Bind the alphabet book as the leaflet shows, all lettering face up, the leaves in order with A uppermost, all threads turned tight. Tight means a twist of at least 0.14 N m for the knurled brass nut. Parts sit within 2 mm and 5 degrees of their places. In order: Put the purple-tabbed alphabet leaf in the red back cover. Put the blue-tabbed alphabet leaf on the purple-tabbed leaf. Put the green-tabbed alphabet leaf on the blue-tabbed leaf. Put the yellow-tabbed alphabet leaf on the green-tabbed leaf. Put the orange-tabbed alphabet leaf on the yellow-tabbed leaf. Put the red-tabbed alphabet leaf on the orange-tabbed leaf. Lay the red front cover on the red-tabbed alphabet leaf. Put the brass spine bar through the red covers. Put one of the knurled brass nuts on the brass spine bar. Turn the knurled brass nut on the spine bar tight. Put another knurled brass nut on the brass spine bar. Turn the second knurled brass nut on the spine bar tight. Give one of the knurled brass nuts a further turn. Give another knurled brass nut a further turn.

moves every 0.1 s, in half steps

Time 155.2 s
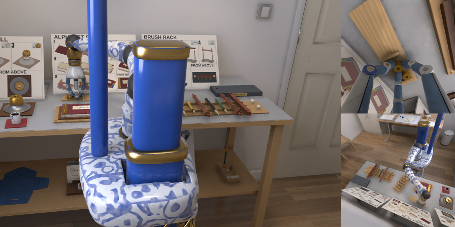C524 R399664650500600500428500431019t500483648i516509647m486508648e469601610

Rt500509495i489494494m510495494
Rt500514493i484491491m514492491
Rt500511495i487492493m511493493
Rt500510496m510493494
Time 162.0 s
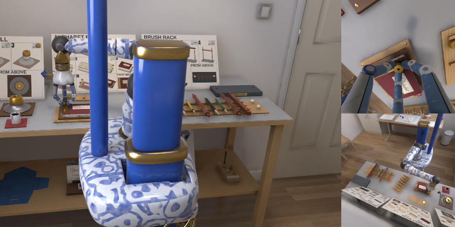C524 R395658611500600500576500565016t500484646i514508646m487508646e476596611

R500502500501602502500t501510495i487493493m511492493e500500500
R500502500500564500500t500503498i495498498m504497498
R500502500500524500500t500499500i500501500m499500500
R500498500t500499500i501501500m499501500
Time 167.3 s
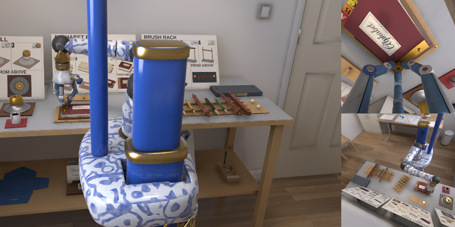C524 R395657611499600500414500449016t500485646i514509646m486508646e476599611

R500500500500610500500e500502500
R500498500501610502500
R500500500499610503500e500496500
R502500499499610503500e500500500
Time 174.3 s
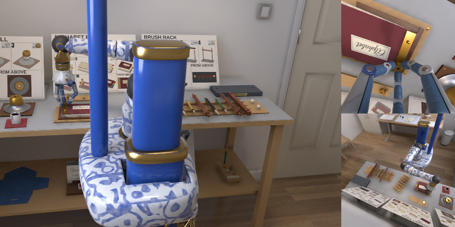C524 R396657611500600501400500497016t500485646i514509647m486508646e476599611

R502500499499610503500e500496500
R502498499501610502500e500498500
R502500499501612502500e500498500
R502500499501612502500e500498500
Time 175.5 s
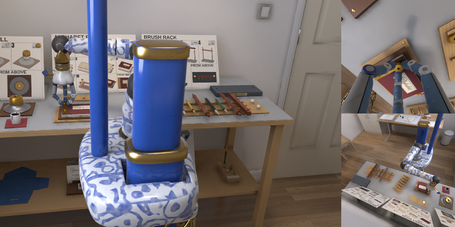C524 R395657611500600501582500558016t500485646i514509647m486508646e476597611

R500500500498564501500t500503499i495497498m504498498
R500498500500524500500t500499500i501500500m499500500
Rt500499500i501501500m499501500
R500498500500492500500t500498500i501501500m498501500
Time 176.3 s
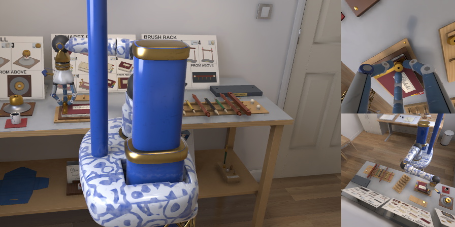C524 R395657611500600500565500576025t500480646i518511647m482511646e476597611

R500500500501390497500i502501500m499500500
R500500500499390498500t500499501i501500500m499500500e500502500
R501500502499390498500e503510501
R501500502499390498500
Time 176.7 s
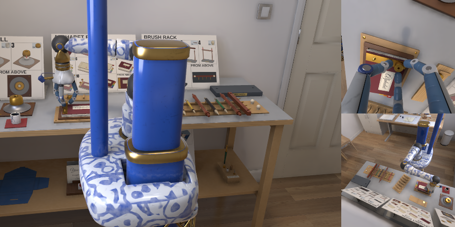C524 R396657611500600500490500599028t500478646i519511647m481511646e476598611

R501498502499390498500t500499500e500500500
R500498500499390498500e500504500
R500500500500390500500e503508501
R500500500500390500500e503506501
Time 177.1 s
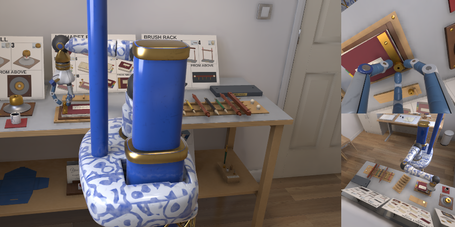C524 R396657611499600500420499561028t500478646i519511647m481511646e477599611

R501500502501388497500e500502500
R500500500501388497500e500504500
R498500501499390498500
R498500501499390498500e500504500
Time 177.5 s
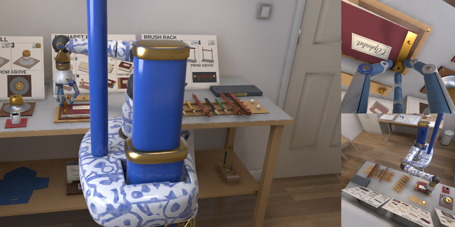C524 R396657611499600500401499483029t500478646i519511647m481511646e476599611

R500500500501390497500
R500500500501390497500e500504500
R500498500499390498500e500506500
R497498499499390498500e500508500
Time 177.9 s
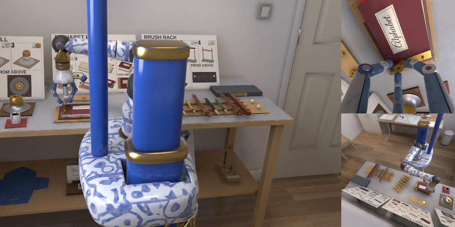C524 R396657611500600500445500416029t500478646i519511647m481511646e476600611

R497498499502390499500
R500500500502390499500e500498500
R500500500499390498500e500504500
R499500498499388498500e500504500
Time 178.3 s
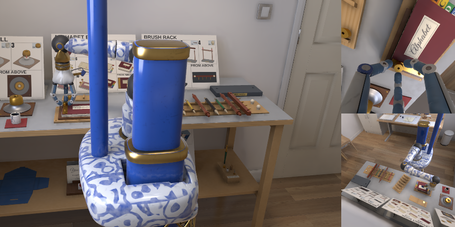C524 R395657611500600500523500403029t500478646i519511647m481511646e476600611

R499500498500388500500e500500500
R502500499500390500500t500503500i498499500m501499500e503504501
R502498499501390497500t500505500i496498500m503498500e500502500
R500500500501398497500
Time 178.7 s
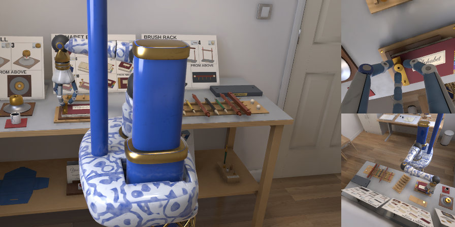C524 R395657611500600500587500451025t500480647i518511647m482510646e476601611

R500500500500436500500t500505500i496497500m504498500e500502500
R500498500500476500500t500505500i496497500m504498500
Rt500505500i500499500
Rt500502499i496498498m503499499
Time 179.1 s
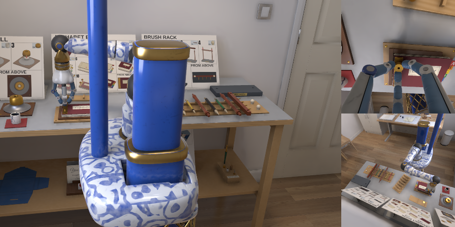C524 R395657611500600500598500478019t500484647i516509647m484509647e475601611

Rt500506496i489494494m509495495
Rt500511493i483490490m515492491
R500500500500508500500t500512493i483490490m516491490
R500498500501546502500m515492491e503504501
R501498502501586502500t500511495
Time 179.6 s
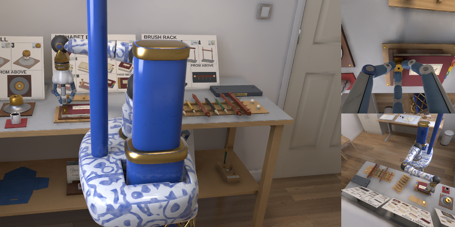C524 R395657611500600501594500465016t500485645i515508646m486508646e475601611

R501500502499606503500e500498500
R500500500499610503500
R500498500501612502500e500502500
R500498500500612500500
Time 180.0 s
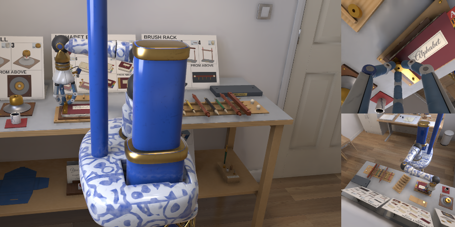C524 R395657612499600500549501413016t500485646i515508646m486508645e476601611

R503498501499610503500e500496500
R503498501501610502500e500500500
R503498501501612502500
R502500499499610503500i483493491m514492492e503500501
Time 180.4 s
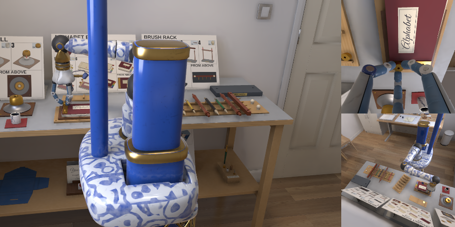C524 R396657612500600501460501408016t500485646i515508646m486508645e476600611

R502498499499610503500
R502498499498610501500e500498500
R502498499500610500500e500502500
R502500499501612502500
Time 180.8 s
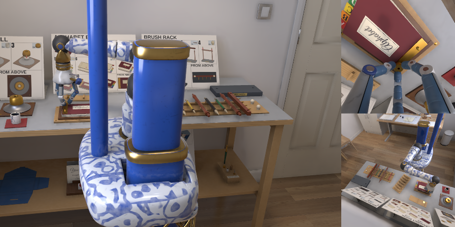C524 R396657612500600500406500466016t500485646i514509646m485507646e476600611

R501500497501612502500e500498500
R501498497501610502500i485491492m515493492
R500498500499610503500e500500500
R502500499499610503500
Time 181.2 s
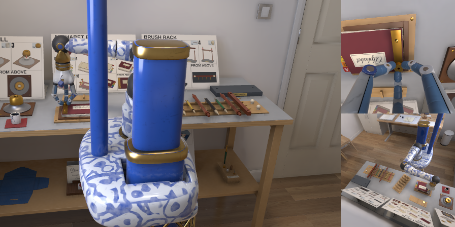C524 R396657611500600500411500546016t500485646i514509646m485508646e477599611

R501500497499610503500e500498500
R499500498501612502500
R499500498501612502500e497496499
R499498498501610502500e500500500
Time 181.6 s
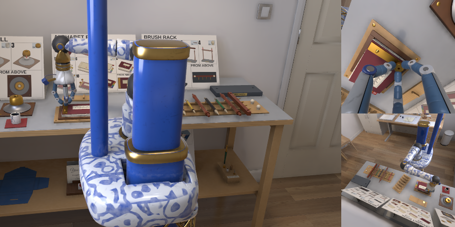C524 R396657611500600501473499596016t500486646i515509646m485508646e476598611

R500498500499610503500
R500500500499610503500e500496500
R500500500501612502500
R500500500500612500500i483491491m515492492e497498499
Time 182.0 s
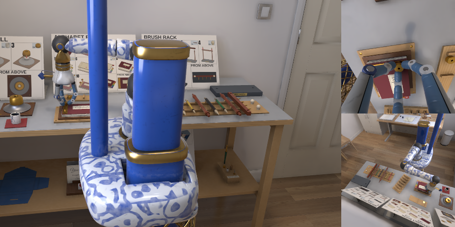C524 R395657611499600500543500590016t500486646i515509646m486508646e476597611

R500500500500610500500
R500500500501602502500t500508496i487493493m511494494e500498500
R500500500501564502500t500503499i495498498m504498498
R500500500500524500500t500499500i500501500m499500500
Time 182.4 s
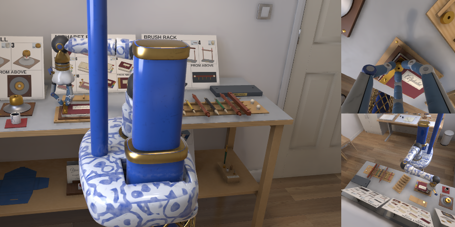C524 R395657611500600500594500534017t500485646i515509646m486508646e476596611

R500498500500504500500t500499500i501501500m499501500
R502498499500492500500t500498500i501501500m498501500
R502498499500454500500t500498500i502501500m498501500e503506501
R502498499499414498500t500497500i503502500m497502500
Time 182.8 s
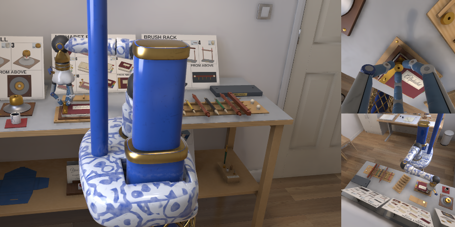C524 R395657611500600500590500545022t500483646i517510647m484509646e476597611

R502500499499394498500m499501500e503506501
R502500499499390498500t500497500i501501500
R500500500499388498500m499500500e500504500
R500498500500388500500t500498500e503508501
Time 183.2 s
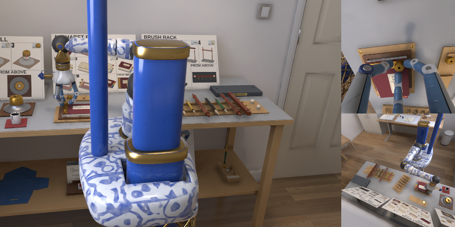C524 R396657611500600500530500595027t500479646i519511647m482511646e476597611

R503498501500390500500e503508501
R503498501501390497500m499501501e500504500
R501500502501390497500
R499500503499390498500t500499501e503506501
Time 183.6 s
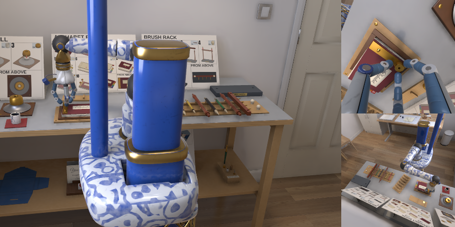C524 R396657611500600500451499587028t500478646i519512647m481511647e477598611

R501500502499390498500t500499500
R501500502499390498500e500504500
R500500500501390497500e500506500
R501500502501390497500e500506500
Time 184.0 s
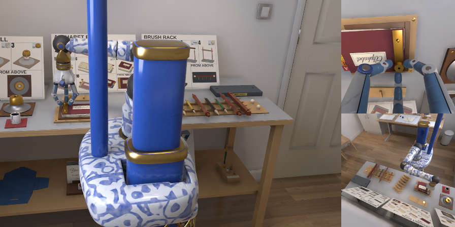C524 R396657611500600500403500524029t500477646i519512647m480512647e477599611

R498500501499388498500e500502500
R498500501499388498500e500502500
R498498501499390498500e500504500
R500498500502390499500
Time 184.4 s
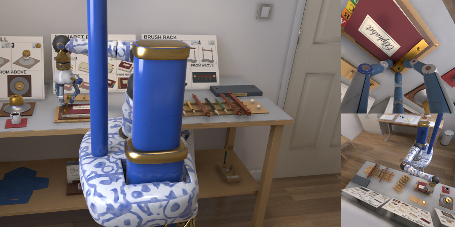C524 R396657612500600500411500454029t500477646i519512647m480512647e477600611

R499500498502390499500e500500500
R499500498501390497500e500508500
R498500501499390498500
R498500501499390498500e500504500
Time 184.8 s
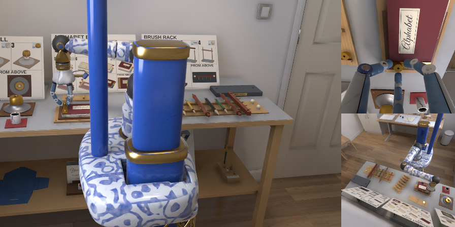C524 R396657612500600500473500404029t500477646i519512647m481512647e476600611

R500498500499390498500
R499500498502390499500e500502500
R499500498502390499500e500504500
R499500498499390498500t500502500i497498500m503498500e500506500
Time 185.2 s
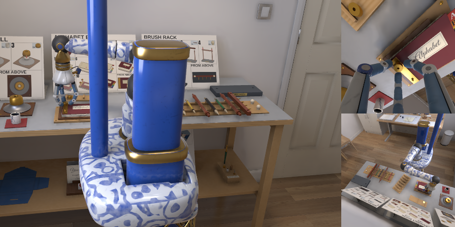C524 R395657611500600500560501420029t500477646i519512647m481512647e476601611

R502500499499388498500t500504500i495497500m505497500
R502500499499396498500t500504500e500502500
R502498499500436500500t500504500i495497499m505497499
R499500498500476500500t500504500i498498499m505497499
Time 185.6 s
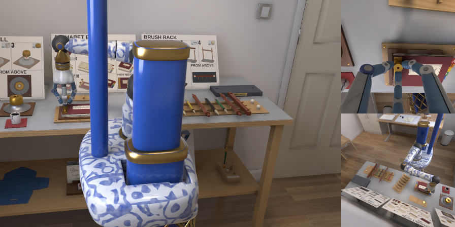C524 R396657611500600500597500476020t500481646i515510647m485509647e476601611

R500500500t500504500i499499499m501499499
Rt500502499i495496498m504498498
Rt500507496i488492494m510494494
Rt500508496i486491493m513493494
R500500500500508500500t500510495i486491492m514492492
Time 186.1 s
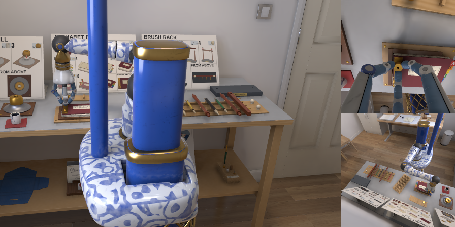C524 R396657611500600500597500478017t500483646i514509647m486508646e476601611

R500498500501540502500t500513494i482489489m518490490e503502501
R500498500501572502500t500514493i481488488m518490489
R500500500501588502500t500515492i480488487m519489488e500500500
R500500500500594500500t500517491i478486485m520488487
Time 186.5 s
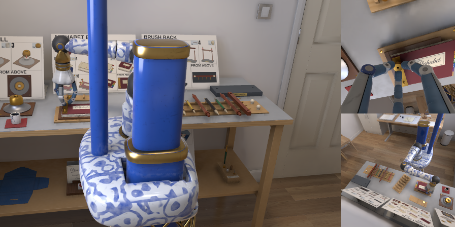C524 R396657611500600501578501438016t500483646i514509646m488508646e476601611

R500498500498594501500t500519489i476485483m522486484e500500500
R500500500501594502500t500520489i475484482m523486484
R500500500501592502500e500500500
R500498500501592502500
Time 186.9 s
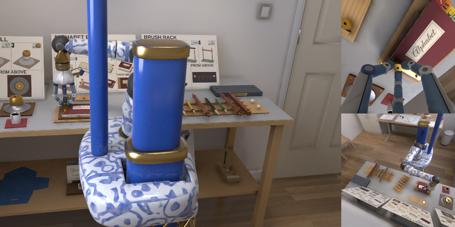C524 R395657611500600501529501404015t500483646i513509646m488507646e476600611

R500498500498594501500e500504500
R500500500498592501500
R500500500501584502500e500498500
R502500499501576502500
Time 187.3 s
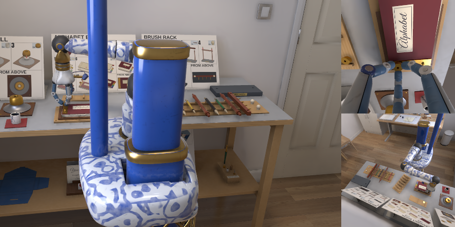C524 R395657611500600500456500410015t500483646i513509646m488507646e476600611

R502500499500574500500i476483483m523486484e500502500
R502500499500572500500
R502500499500572500500e500502500
R502500499499572503500
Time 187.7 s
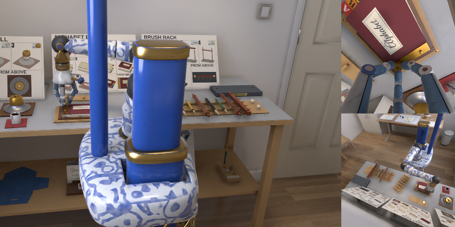C524 R395657611500600501420500440015t500483646i513509646m488507646e476600611

R500500500499572503500e503502501
R502500499500572500500i477482483
R501500497500572500500e500500500
R501500497501572502500
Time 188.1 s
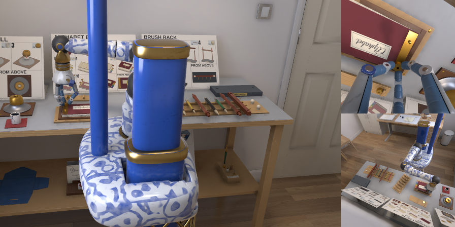C524 R395657611500600500400500496015t500483646i513509646m488508646e476600611

R500500500501572502500e500502500
R502500499500572500500
R501500497498572501500
R499500498499572503500m522484484e500498500
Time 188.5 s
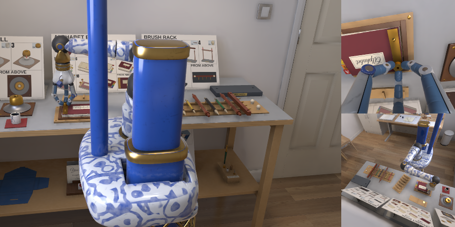C524 R396657612500600500409500542015t500483646i513508646m488508646e476599611

R499500498501572502500
R501500497500572500500e500502500
R501500497500570500500
R499500498501570502500e500500500
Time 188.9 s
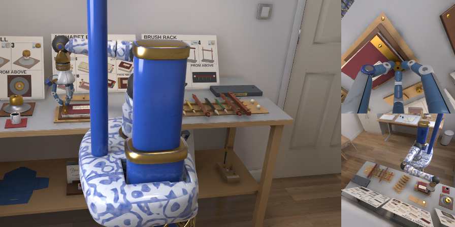C524 R396657612500600500443500582015t500483646i513508646m488508646e476599611

R499500498501572502500
R499500498499570503500e503502501
R499500498501552502500t500520488i475486483m521482484
R499500498500534500500i473489483m520481484
